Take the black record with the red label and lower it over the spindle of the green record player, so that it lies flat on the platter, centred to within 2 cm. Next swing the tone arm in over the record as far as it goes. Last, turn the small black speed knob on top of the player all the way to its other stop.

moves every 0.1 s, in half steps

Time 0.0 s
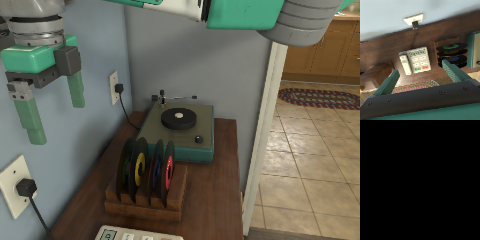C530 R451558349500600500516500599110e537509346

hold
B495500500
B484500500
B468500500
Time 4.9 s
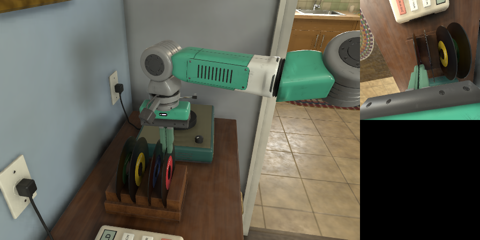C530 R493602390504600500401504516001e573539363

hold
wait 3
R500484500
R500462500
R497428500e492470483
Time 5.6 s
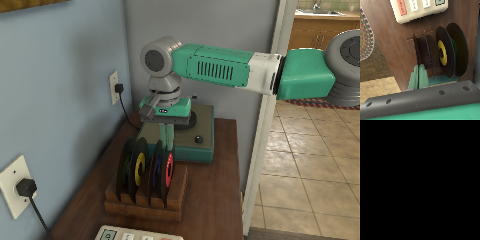C530 R493599390503600500401503516001e573538362

R500406503500502500500e491462478
R517408509500518503500e504472469
R543428520501538507500
R572466537498554521500
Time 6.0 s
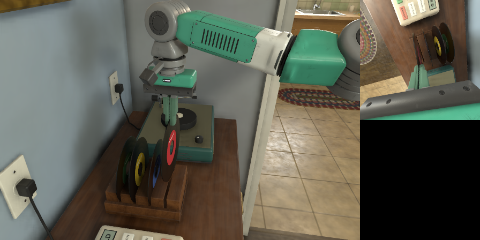C530 R497581392500600500404501528001e574533356

R588496555493562537500
R592518573481562545500e584552458
R579522582470556547500e556532475
R566526589457552542500e514512498
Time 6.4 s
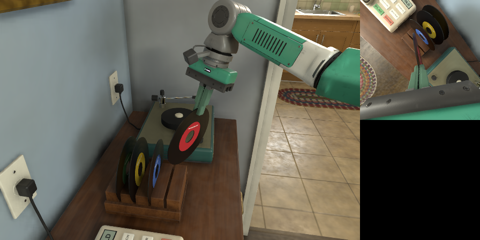C530 R514582405469595492428482567001e590542347

R556528590449550536500e472496520
R542528592445552529500e440482541
R533528586442552523500e423476561
R525528580441552519500e419474577
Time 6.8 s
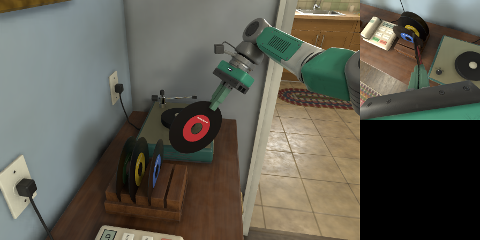C530 R523588423443578475460501592001e580539355

R521528576440552515500e423474587
R516528570439552513500e430474592
R512528566439554513500e440476594
R508528558440554515500e450478590
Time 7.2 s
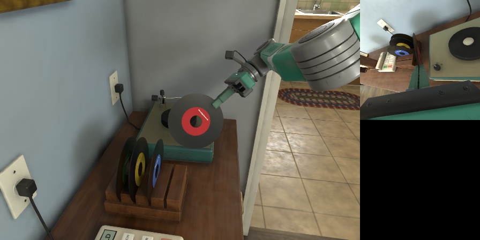C530 R527594438424558470494539592001e565534373

R505528555440554515500e458478593
R504530551441552516500e467480591
R500530547441552519500e474482590
R495530545441552522500e490502569
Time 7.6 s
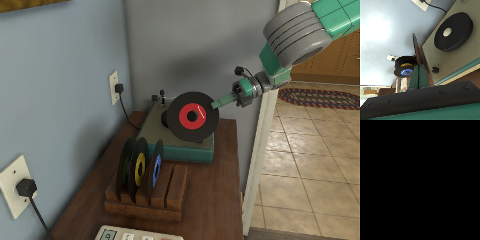C530 R527600449409536482517575564001e558530392

R490532545442552526500e510528537
R485538546445552529500e523548517
R480540552446552533500e528554507
R469546561450546535500e533560513
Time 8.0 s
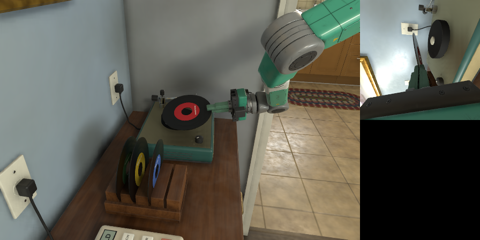C530 R525607457401516503517595527001e561538398

R463552564458540534500e537562520
R471548548475526520500e536554513
R483538526490512509500e532544506
R494522508e521526499
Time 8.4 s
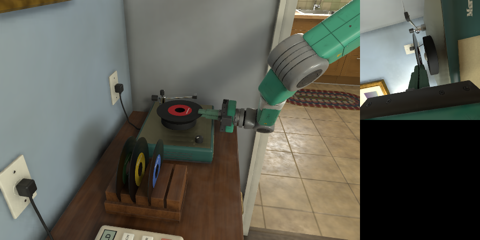C530 R518617469403500525500600500001e568549401

hold
hold
R499500499
hold
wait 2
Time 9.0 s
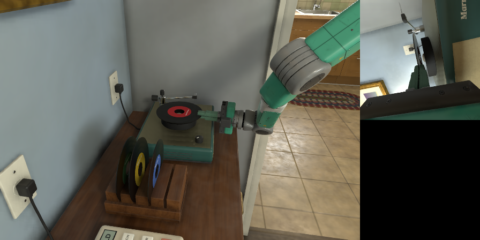C530 R518618469403500525500600500001e569550401

R497500500
hold
hold
hold
R500508500
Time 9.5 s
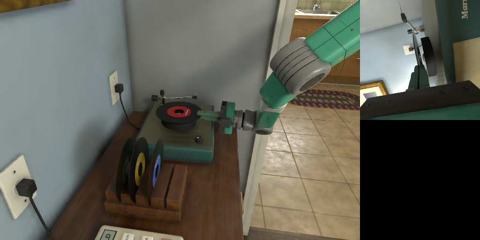C530 R518618469403500525500600500001e569550401

R500518500499500501500e514518498
R500520500e519522494
R501514499e517520492
R500508500e514512492
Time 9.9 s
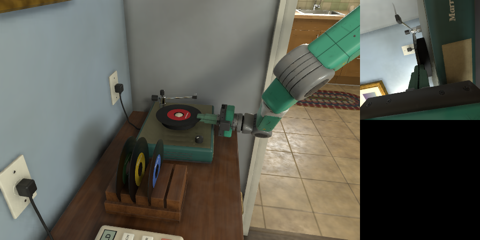C530 R518621469403500525500600500001e572554401

R500504500500500500512e512510492
Re506506495
R500500500
hold
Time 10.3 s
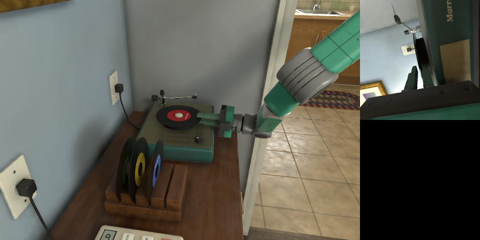C530 R518622469403500525500600500013e574555400

hold
hold
R516500496e511508485
R530500491e518516472
R539498489e515514472
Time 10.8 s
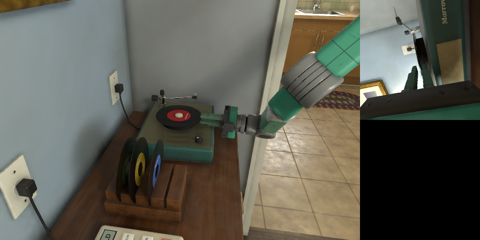C530 R521622468403500525500600500013e576557397

R533490494500500497500
R512470510497502476500
R493448528492504453500
R471444548490506442500
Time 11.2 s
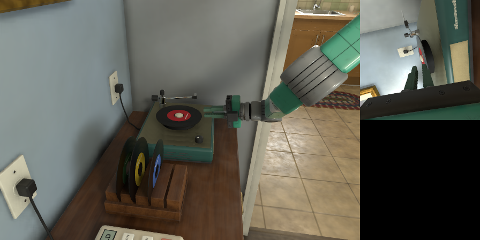C530 R524616470405516525516599497013e572551389

R466456567490508439500e444422492
R459470579491508437500e445426523
R454474586491508435500e446422545
R458478587490508436500
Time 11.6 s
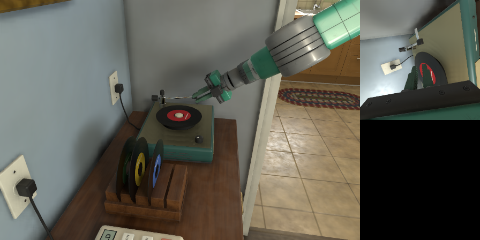C530 R515609487426562527561578487013e561536392

R463480586490508436500
R465492586490506436500
R470504585491506440500
R482510569493504454500
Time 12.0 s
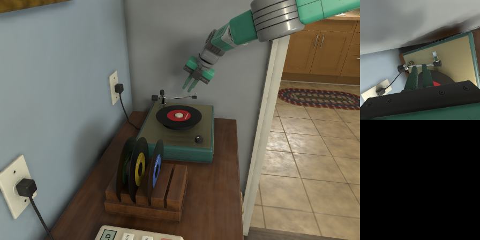C530 R508608505459588524587546480013e555524411

R491512544497504470500
R498510518499502484500
hold
hold
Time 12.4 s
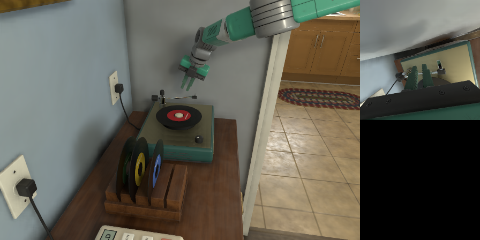C530 R507609509469592524590537478013e556524420

hold
hold
hold
R500520500
R500538500
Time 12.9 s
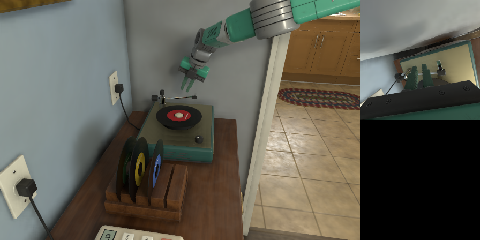C530 R507612509469592524590537478013e556524420

R502544496
R499538490
R497522473e498504483
R496510460
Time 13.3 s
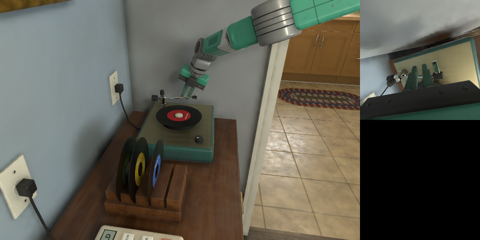C530 R507618507469592524590537478013e558528421

R492500453
R495500459
R493500466
R493500474
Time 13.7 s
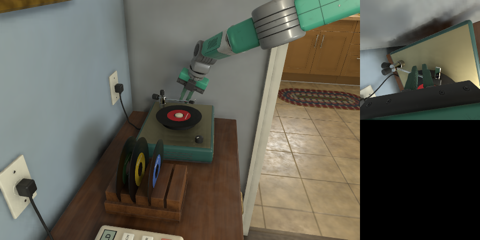C530 R505618498468592524590537478013e556528412

R495500486
hold
hold
R503490503
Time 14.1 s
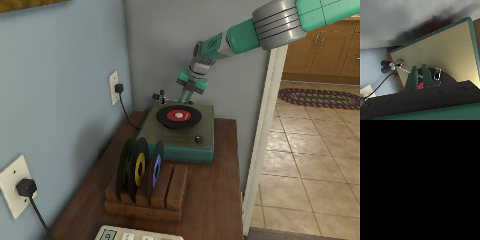C530 R505618496469592524590537478013e556528411

R505478509
R503452506
R502436493499500499510e482460481
R508454447492500491500e485460451
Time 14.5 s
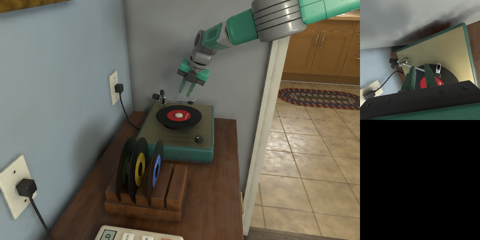C530 R506608496469592523591536478023e554523408

R518484402488502484509e490474427
R526508369484502480500e499486411
R528516362482502478506e505488411
R531526363483502475500e510494420
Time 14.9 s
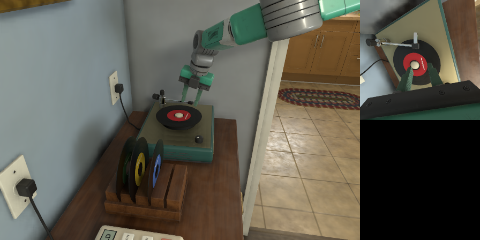C530 R510609474480597515594523474038e554519392

R531536363483504475500e514498427
R529542372482504478500
R526544386484502480500
R520536413488500484500
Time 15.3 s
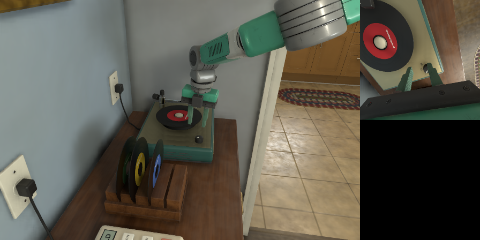C530 R516617445497600503595504470038e557519378

R515526443492500488503
R507514472
hold
hold
hold
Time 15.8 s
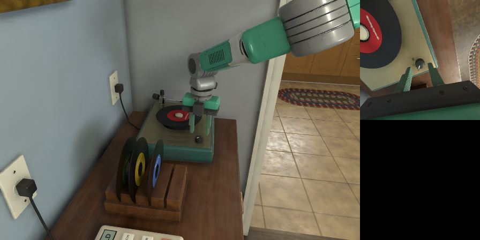C530 R518620440500600500596500470041e559521375

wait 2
R500514500500500500497
R500530500500500500496e500512511
R501536501
R500532500
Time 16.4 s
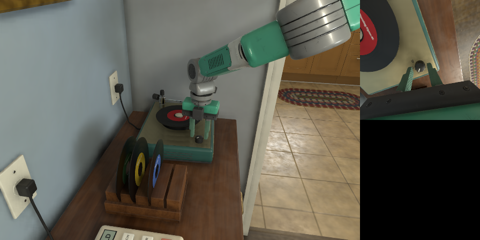C530 R518624440500600500595500470037e558523377

R500522500
R500510500
hold
R500502500
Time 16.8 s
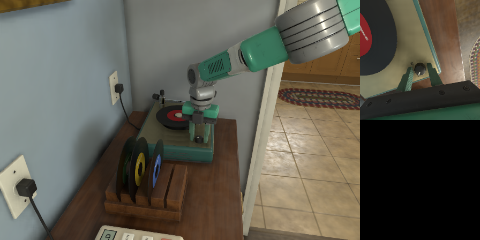C530 R518628440500600500596500470037e559525378

hold
R500500500500500500487
hold
hold
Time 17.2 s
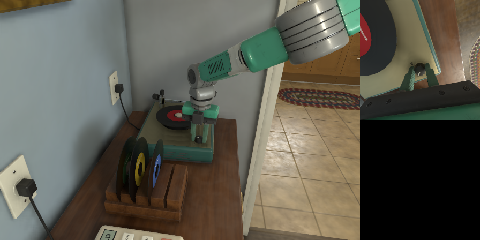C530 R518628440500600500596500470027e559525378

hold
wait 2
R500500500500536500500
R500500500500574500500e494486505
R500500500500600500500
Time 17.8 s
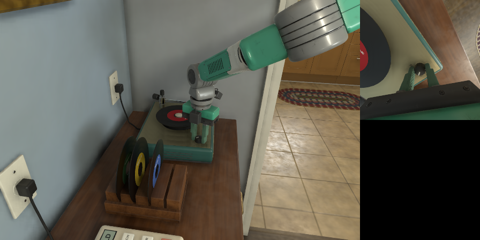C530 R518628440500600500580500440027e558524378

R500500500499608501500
R500500500499612501500e493484507
R500500500500614500500
R500500500500612500500e493484507
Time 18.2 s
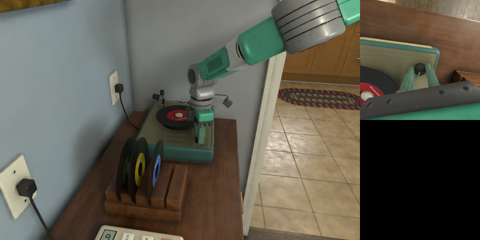C530 R518628440500600500513500401027e557521379

R500500500500612500500
R500500500500604500500
R500500500500588500500e494490505
R500500500500556500500
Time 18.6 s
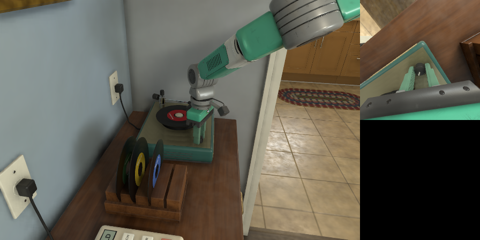C530 R518628440500600500447500415027e556519380

R500500500500522500500
hold
hold
hold
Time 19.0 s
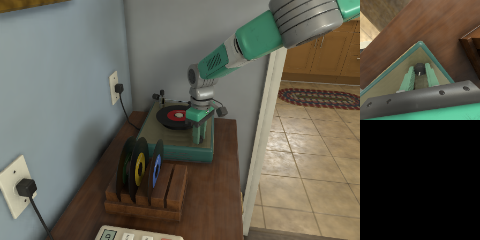C530 R518628440500600500444500417027e556518381

R500500500500502500513
hold
hold
hold
